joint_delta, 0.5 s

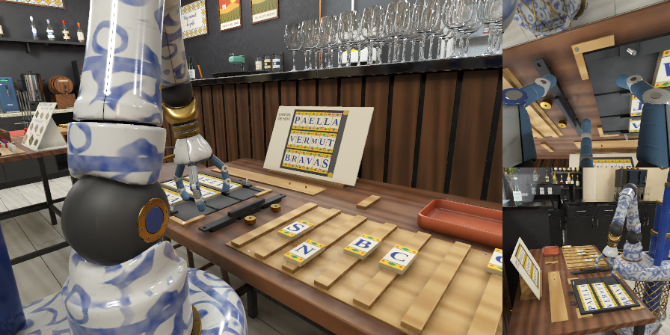R joints -20 12 28 121 -20 48 15, 349 239 44, 14 -8 -99, 69 73 3, 99, tips 0 -58 147, 50 29 146, -50 29 147. Torso joints 389. Base. Camera -63 -344 291, 68 69 -25, 70 -71 -4

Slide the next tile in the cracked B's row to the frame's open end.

R439599486363525617658501t500500500i500500500m500500500 B500500500
